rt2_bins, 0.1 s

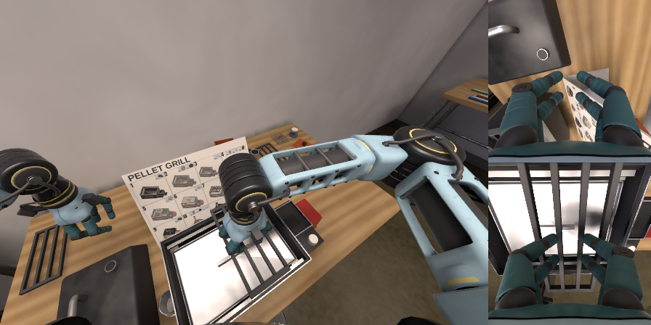R 279 -1 243, 1 -2 -100, 50 -86 2, 33, tips 19 -23 131, 19 26 131, -19 26 131, -19 -24 131. L 321 391 215, 0 0 -100, 97 25 0, 19, tips 19 18 131, 19 -17 131, -19 -18 131, -19 18 131. Base. Head 0 47. Camera 133 3 663, 68 0 -73, 0 -100 0

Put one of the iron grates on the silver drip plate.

0 127 130 121 128 128 128 213 128 128 128 128 128 128 128 128 128 128 128 128 128 128 128 128 128 128 211 128 128 128 128 128 128 128 128 128 128 128 128 128 128 128 128 128
